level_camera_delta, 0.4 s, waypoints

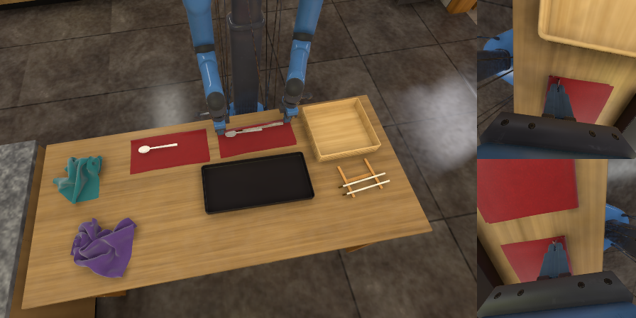R -106 1085 677, 0 100 0, -18 0 98, 2. L 207 1086 742, 0 100 0, 18 0 -98, 2. Base. Camera 1121, -2 90 44, 100 2 0

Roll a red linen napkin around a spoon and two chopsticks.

R503506486500500500501 L503505485500500500501 B500500500
